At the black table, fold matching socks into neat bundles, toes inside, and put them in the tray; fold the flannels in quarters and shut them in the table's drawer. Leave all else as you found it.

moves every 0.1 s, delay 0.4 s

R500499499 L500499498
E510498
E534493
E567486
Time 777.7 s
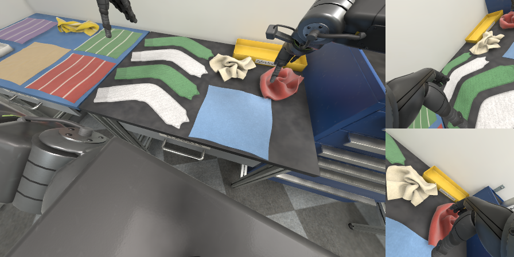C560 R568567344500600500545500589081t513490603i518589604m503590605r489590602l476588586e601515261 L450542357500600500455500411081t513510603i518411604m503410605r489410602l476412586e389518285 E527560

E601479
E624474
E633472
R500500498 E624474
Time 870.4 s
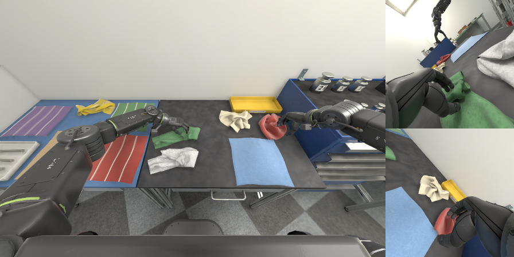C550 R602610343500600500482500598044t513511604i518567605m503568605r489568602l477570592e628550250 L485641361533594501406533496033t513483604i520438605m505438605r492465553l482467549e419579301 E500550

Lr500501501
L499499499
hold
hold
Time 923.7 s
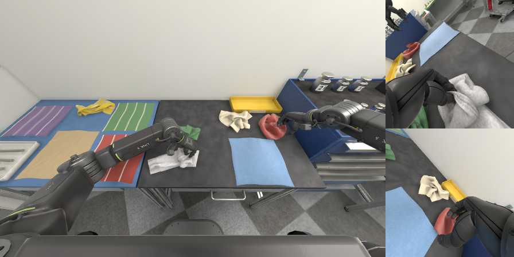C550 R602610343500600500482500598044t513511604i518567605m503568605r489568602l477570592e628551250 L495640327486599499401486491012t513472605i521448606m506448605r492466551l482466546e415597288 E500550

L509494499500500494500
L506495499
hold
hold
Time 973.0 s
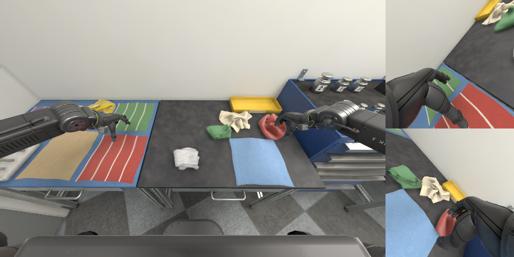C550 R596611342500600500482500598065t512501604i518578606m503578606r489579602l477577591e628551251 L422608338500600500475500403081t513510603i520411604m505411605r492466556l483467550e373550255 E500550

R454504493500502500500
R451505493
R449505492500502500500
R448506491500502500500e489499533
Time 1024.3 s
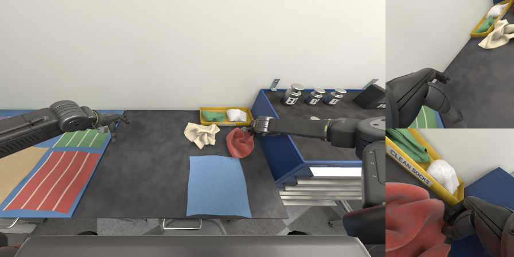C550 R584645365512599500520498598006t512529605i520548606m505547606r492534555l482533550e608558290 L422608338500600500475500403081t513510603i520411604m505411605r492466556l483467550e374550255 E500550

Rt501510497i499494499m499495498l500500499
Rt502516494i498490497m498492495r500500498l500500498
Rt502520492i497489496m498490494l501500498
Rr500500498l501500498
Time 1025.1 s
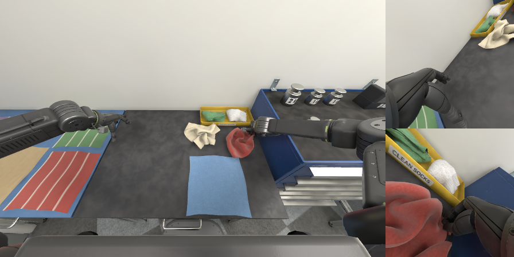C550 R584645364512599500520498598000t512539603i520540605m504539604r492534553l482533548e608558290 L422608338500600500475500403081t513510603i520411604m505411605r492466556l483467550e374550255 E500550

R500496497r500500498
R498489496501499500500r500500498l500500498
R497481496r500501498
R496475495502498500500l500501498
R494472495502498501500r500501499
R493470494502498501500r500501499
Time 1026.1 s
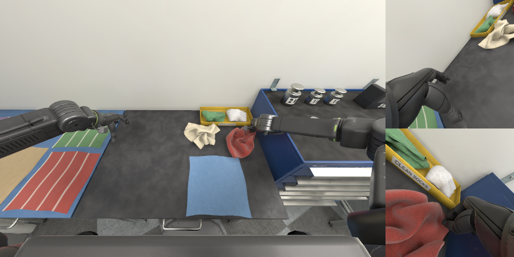C550 R582637362512599502518496598000t512540603i520540605m504539604r492535548l482534543e612554286 L422608338500600500475500403081t513510603i520411604m505411605r492466556l483467550e373550254 E500550

R487463489510494503500t502506497i499496498m501497498r500501499l500501499
R486463488510493503500t500498500i500499500m500501500r500501500l500500501e512491481
R484462488511492503500t499498500i501500500r500499502l501499502
R484462487511492504500t499500499i500499500r500499503l501499503
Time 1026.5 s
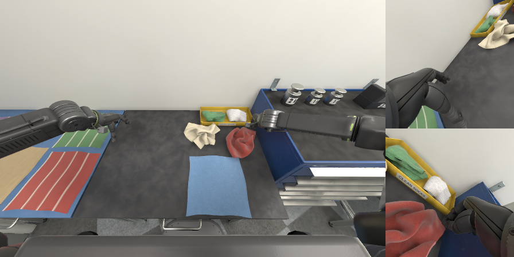C550 R579626360510599508514491599000t512540603i520540605m504540604r491536547l482535542e616550281 L422608338500600500475500403081t513510603i520411604m505411605r492466556l483467550e373550254 E500550

R484462487511492504500m499500500r500499503
R485461488511492504500t500500499l500500502
R485461488512492503500i499500500
R486462489513493502500m500501501
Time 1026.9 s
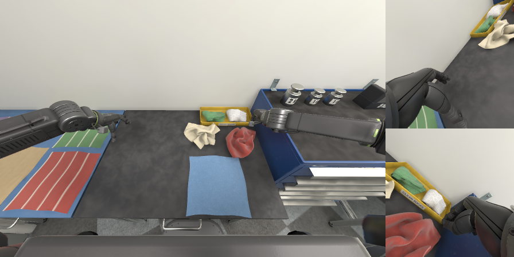C550 R573613357505598522505478597000t513539603i521541605m505540605r491535549l482534544e620548274 L422608338500600500475500403081t513510603i520411604m505411605r492466556l483467550e373551254 E500550

R487463489514494501500
R489465490514494501500
R490468491513495501500i500499500
R489472492512495502500e505510487 Le499500501
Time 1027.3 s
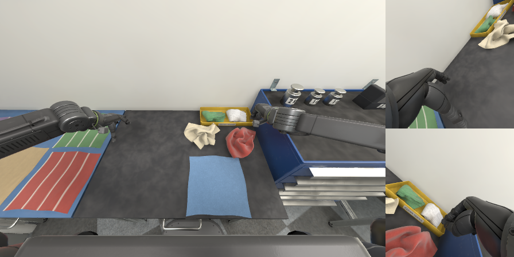C550 R569602354500595533499467595000t513538602i521541605m504540604r491535550l482534546e623548267 L422608338500600500475500403081t513510603i520411604m505411605r492466556l483467550e373551255 E500550

R490474493511495502500
R491477493510495501500
R492477494510496501500
R492477494510496501500
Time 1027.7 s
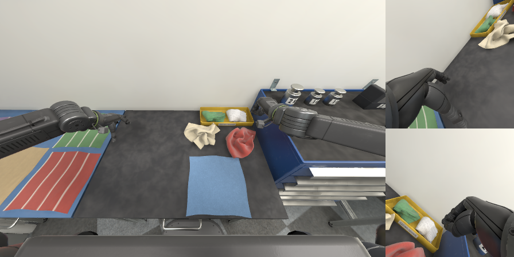C550 R565590352496588547494453588000t513538602i521542605m504541605r491535550l482534546e626549262 L422608338500600500475500403081t513510603i520411604m505411605r492466556l483467550e373550255 E500550

R491475493511496501500e497561489 Le499499502
R490472492512496501500i501500500e494567490
R490470491512496502500i501500500e491569491
R495470490513497503500i500501500e490568489
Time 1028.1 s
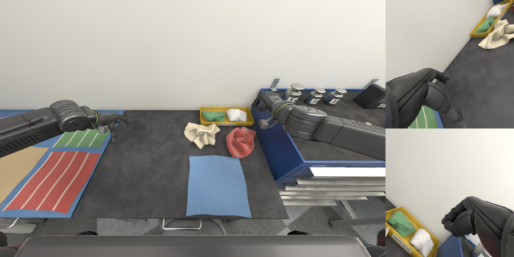C550 R561581350492582557490443581000t513538602i521541605m504541605r491535550l482534546e627552259 L422607338500600500475500403081t513510603i520411604m505411605r492466556l483467550e373550255 E500550

R499468490514499504500t499500500i499500500e490559489
R499469490513499503500e490543493
R493473492511498503500e490527502
R489476494510497502500e490521506
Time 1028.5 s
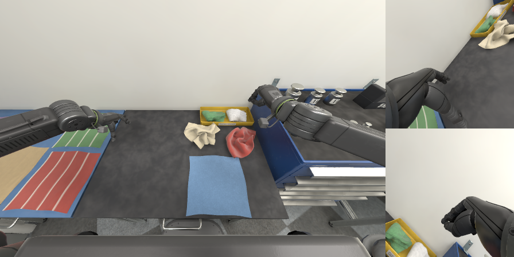C550 R555573348487576564484435574000t513538602i522542605m504541605r491535550l482534546e625566259 L422608338500600500475500403081t513510603i520411604m505411605r492466556l483467550e373550255 E500550

R488478495508497502500e491517508
R490481495507497501500e491513508
R493487496
hold
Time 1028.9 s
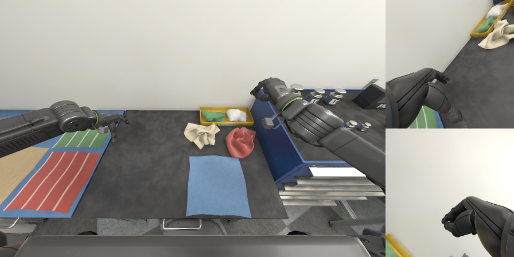C550 R553563346483566573485425565000t513538602i521542606m504541605r491535550l482534546e622577258 L422608338500600500475500403081t513510603i520411604m505411605r492466556l483467550e373550255 E500550

Rm499501500
hold
hold
R500500499500500501500i500499500
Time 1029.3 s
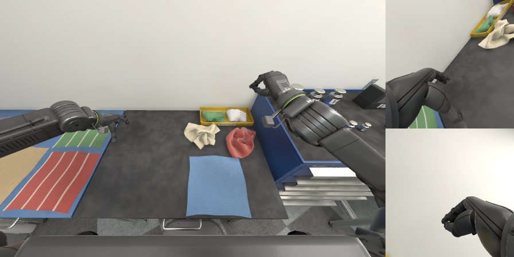C550 R551558345481562576485422560000t513538602i521542606m504541605r491535550l482534546e620581259 L422608338500600500475500403081t513510603i520411604m505411605r492466556l483467550e373550255 E500550

R497501499499499503500
R492503498496496507500e499500502
R483506496492492513500i499499500e499499504
R474508494487488521500e499498506
R464509491482484529500e497499509
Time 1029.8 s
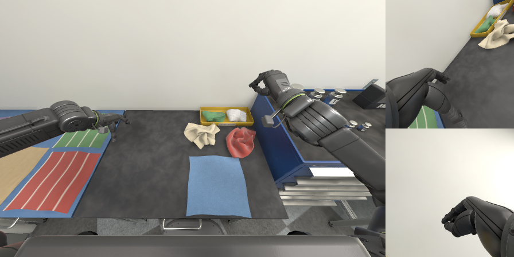C550 R550558345479562576486421560000t512538602i521542605m503541605r491535550l482534546e620581260 L422608338500600500475500403081t513510603i520411604m505411605r492466556l483467550e373550255 E500550

R456509487476481536500e496498512
R450507482469479543500e496498513
R447503477462477550500e494497515
R446497474453476556500e494495517
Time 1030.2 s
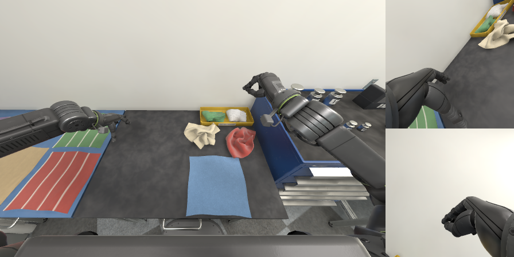C550 R542561344460564565493427568000t512538602i521542606m503541605r491535550l482534546e619581261 L422608338500600500475500403081t513510603i520411604m505411605r492466556l483467550e373550255 E500550

R447489472445476560500m501500501e494494519
R452481473435477563500m501500500e493491521
R458475478426478565500e492490523
R466471487417479566500e492487524
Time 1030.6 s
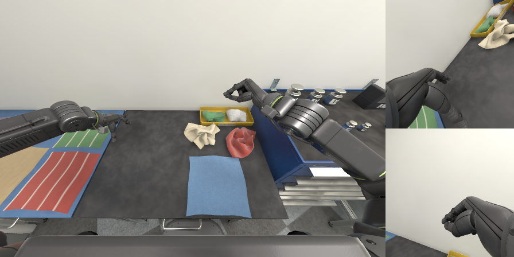C550 R524562336417549526504458591000t512538602i521542606m503541605r491535550l482534546e618581266 L422608338500600500475500403081t513510603i520411604m505411605r492466556l483467550e373550255 E500550

R474472499409481565500e491485525
R482476514401484564500e491484525
R489485528395486562500e490482525
R494499541391490561500e490478525
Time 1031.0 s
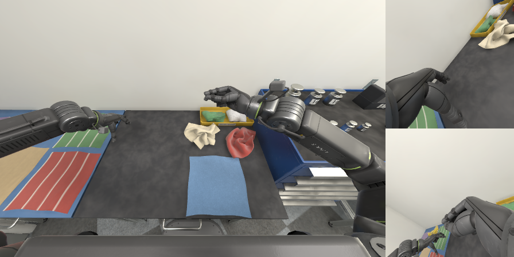C550 R508554327402483488483533593000t512538602i521542606m504541605r491535550l482534546e615578273 L422608338500600500475500403081t513510603i520411604m505411605r492466556l483467550e373550255 E500550

R498516550389494559500e488476525
R502535556388500558500e488474524
R507553556389508557500e488470523
R515569552392517556500t500499500e488468521
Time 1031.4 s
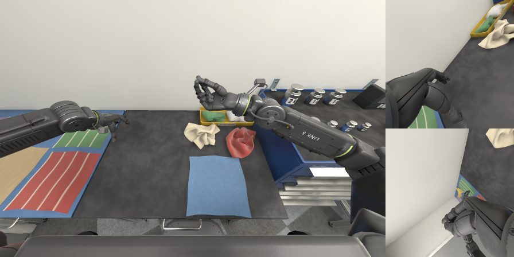C550 R504546338443430542424564504000t512538602i521542606m504541605r491535550l482534546e612572281 L422608338500600500475500403081t513510603i520411604m505411605r492466556l483467550e373550255 E500550

R524580544397527555500e490466518
R535585534404538553500e489466516
R546585523413549550500m499501501e490464514
R557580513424558545500e489462512 Le501500501
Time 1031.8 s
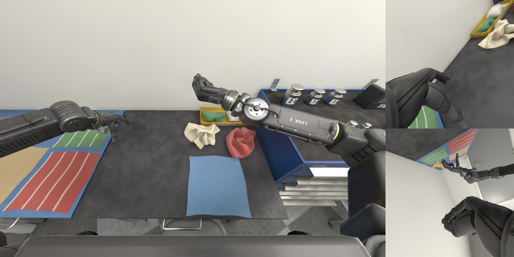C550 R508565358477501597404483477000t513538602i521542606m504541605r491535550l482534546e608564288 L422608338500600500475500403081t513510603i520411604m505411605r492466556l483467550e374550255 E500550

R566573504435566539500e489462510
R573561496446571532500e488463509
R577550488457573526500e491465505
R577537482467573520500m501500500e490466504
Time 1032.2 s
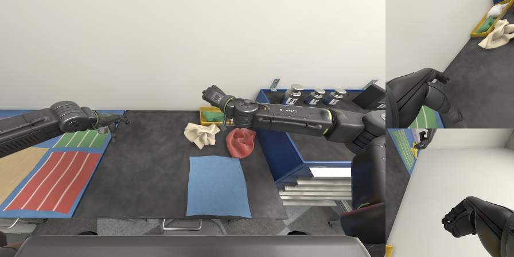C550 R523596366497580560438451561000t512538602i521542606m503541605r491535550l482534546e605554293 L422608337500600500475500403081t513510603i520411604m505411605r492466556l483467550e373550254 E500550

R575526478475570514500t501500500i499498500e491469502
R570516476482566508500e491472502
R563509475487559504500e492476501
R555504475491552501500e492479501
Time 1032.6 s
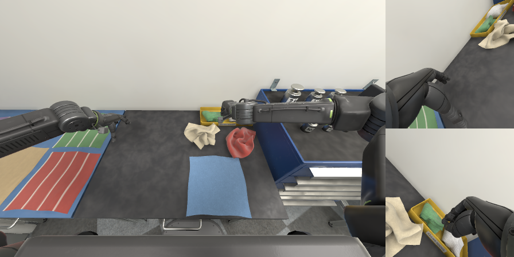C550 R547613361498599515518485597000t512537602i521542606m504542606r491535550l482534546e603542294 L422608337500600500475500403081t513510603i520411604m505411605r492466556l483467550e373550254 E500550

R545500477494543499500e493484501
R535498481496534497500m500499499e494487501
R524497486498524497500e495491501
R515498491499515498500e495494502
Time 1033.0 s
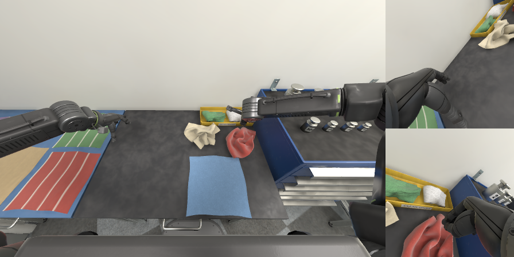C550 R565616354497600503570500571000t512537602i520541605m504541606r491535550l482534546e601534294 L422608338500600500475500403081t513510603i520411604m505411605r492466556l483467550e373550254 E500550

Re496497502
Rt500501499i501500500
hold
hold
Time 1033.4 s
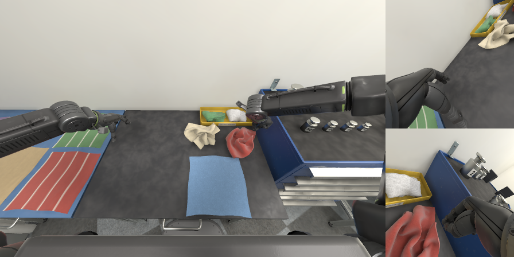C550 R575616349500600500590500544000t512537602i520541605m504541605r491535550l482534546e600531293 L422608338500600500475500403081t513510603i520411604m505411605r492466556l483467550e373550254 E500550

R501503499500501500500t500499500i500501500m500501500
R503507499500503500500t500492502i501508502m501508502r500500501l500500501
R504512499500505500500t500480502i502518502m500519502r500500502l501499502
R505515499500507500500t500476501i501525501m500522501r500501503l500499502
R506517500500508500500m500517499r500500502
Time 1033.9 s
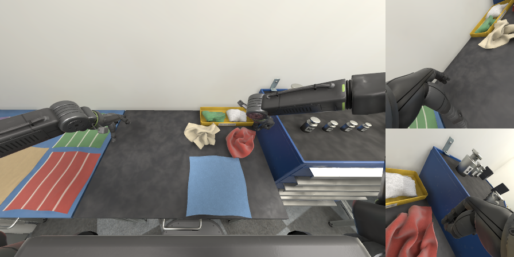C550 R576616349500600500591500543000t512537602i521541605m504541605r491535550l482534546e600530294 L422608338500600500475500403081t513510603i520411604m505411605r492466556l483467550e373550254 E500550

R506518500500508500500r500500502l500500501
R506518500500508500500t500497500i499504499l500500501
R506518499500507500500l500500501
R506516499500507500500t500500501m501500500r500499501
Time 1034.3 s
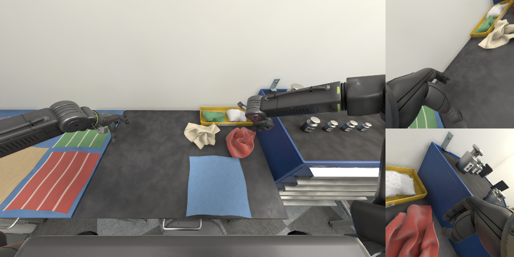C550 R577620349500600500593500537029t512517604i522559607m504560607r491535553l482533548e599533295 L422608338500600500475500403081t513510603i520411604m505411605r492466556l483467550e373550254 E500550

R505513499501506500500i499500500l501500501
R503508499t501501501
Rr500499501
R501501499
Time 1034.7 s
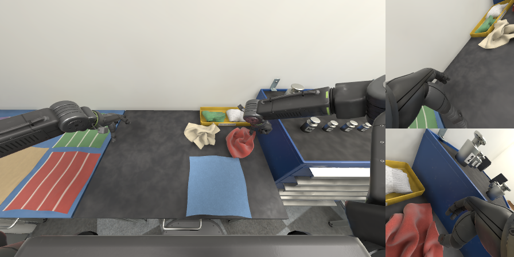C550 R579626349500600499596500528041t512512603i521566606m505566606r492535554l481533549e597537297 L422608337500600500475500403081t513510603i520411604m505411605r492466556l483467550e373550254 E500550

Rt500501500
hold
hold
hold
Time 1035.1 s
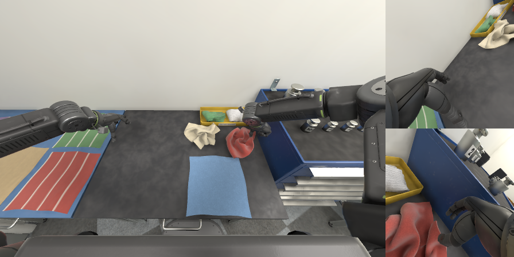C550 R579628349500600500597500525040t513513604i520566606m505565606r492534556l482533550e597539298 L422608337500600500475500403081t513510603i520411604m505411605r492466556l483467550e373550254 E500550

R500507499
R499514499
R498522499e491512508
R498526499500500500500e490515509
R498526498e489514509
R498523498e492516507
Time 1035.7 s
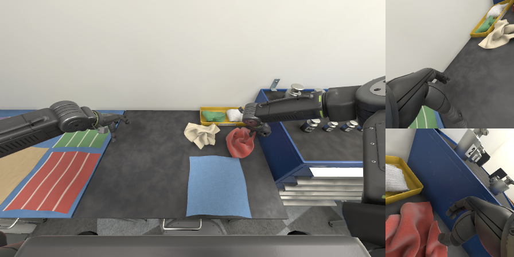C550 R579630349500600500597500525040t513513604i520566606m505565606r492533556l482533550e597540299 L422608338500600500475500403081t513510603i520411604m505411605r492466556l483467550e373550254 E500550

R499515498e494511505
hold
R500502499
hold
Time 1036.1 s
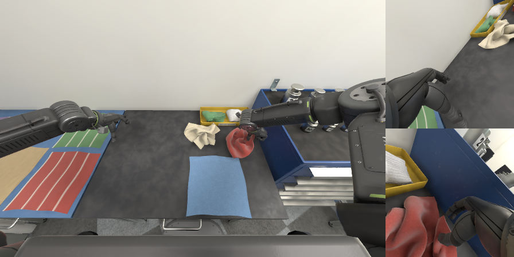C550 R579639349500600500597500525040t513513604i520566606m505565606r492533556l482533550e594544301 L422608337500600500475500403081t513510603i520411604m505411605r492466556l483467550e373550254 E500550

hold
hold
Rt500505500i500494500m500494500
hold
Ri500494500m500494500
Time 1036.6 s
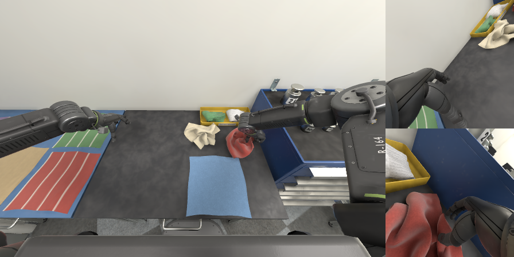C550 R578641349500600500597500525040t513513604i520566606m505565606r492533556l482533550e593546302 L422608337500600500475500403081t513510603i520411604m505411605r492466556l483467550e373550254 E500550

Rt500504500i500493500m500494500
Rt500504500i500493500m500494500
Rt500504500i500493500m500494500
Rt500504500i500493500m500494500
Rt500504500i500493500m500494500
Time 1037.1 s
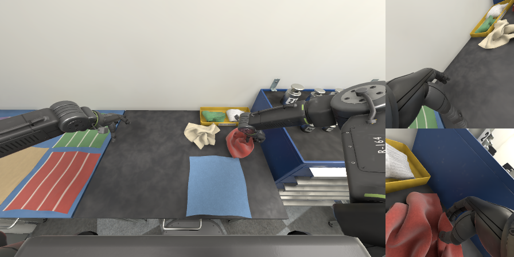C550 R578641349500600500597500525026t513519604i520557606m505557606r492533556l482533550e593546302 L422608337500600500475500403081t513510603i520411604m505411605r492466556l483467550e373550254 E500550

Rt500505500i500493499m500494499
Rt500505500i500493499m500494499
Rt500505500i500494500m500494500
Rt500505500i500495500m500495500
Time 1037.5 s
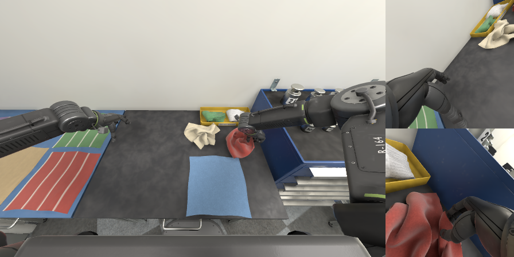C550 R578641349500600500597500525014t513523605i520549606m505550606r492533556l482533550e593546302 L422608337500600500475500403081t513510603i520411604m505411605r492466556l483467550e373550254 E500550

Rt500505500i499495499m500495500
Rt500506500i499495499m500494500
Rt500507500
Rt500505499i499498499m500498499
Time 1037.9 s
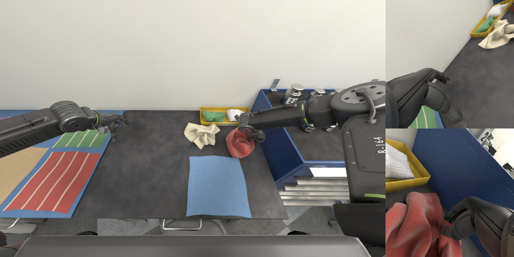C550 R578641349500600500597500525004t513527605i521543606m505544606r492533556l482533550e593546302 L422608337500600500475500403081t513510603i520411604m505411605r492466556l483467550e373550254 E500550

Rt501512497i498494498m499495497r500500499
Rt501517494i497491497m498491495r500500497l500500498
Rt502521492i496489495m498490494
Ri496490496
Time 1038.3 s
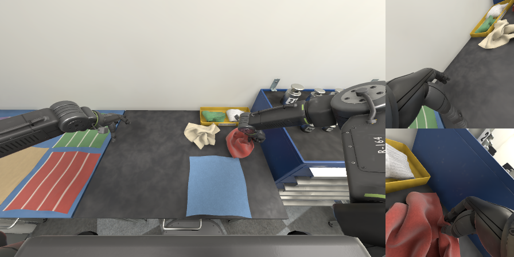C550 R578641349500600500597500525001t512528606i521542605m506542607r492533556l482533550e593546302 L422608337500600500475500403081t513510603i520411604m505411605r492466556l483467550e373550254 E500550

Rr500500498l501500498
Rt503519493r500500498
Rr500500498l501500498
Rr500500498l500500498
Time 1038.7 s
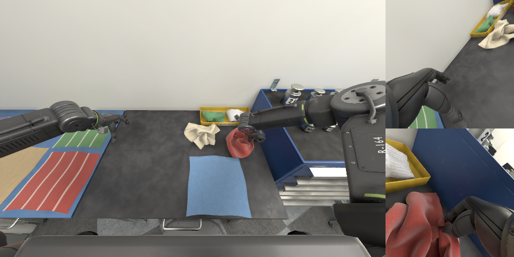C550 R578641349500600500597500525000t511530605i521540605m504541606r492533553l482533548e593546302 L422608337500600500475500403081t513510603i520411604m505411605r492466556l483467550e373550254 E500550

Rr500500498
Rr500500498l500500498
Rr500501498
Rl500501499
R501500499l500501499
Rr500501499
Rl500501499
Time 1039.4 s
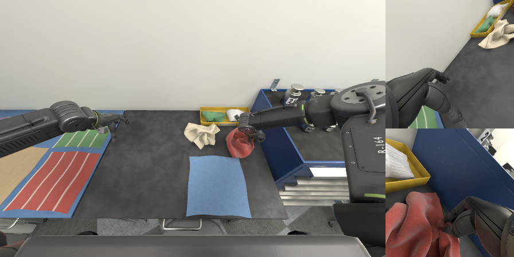C550 R578641349500600500597500525000t511530605i521539605m504541606r492534548l482534543e593546302 L422608337500600500475500403081t513510603i520411604m505411605r492466556l483467550e373550254 E500550

R501500499
Rr499501499
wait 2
R499495499500499500500r500501500
R498490499500498499500
R497484499
R496481499501497498500
R495479499501497498500
R494479499501496498500
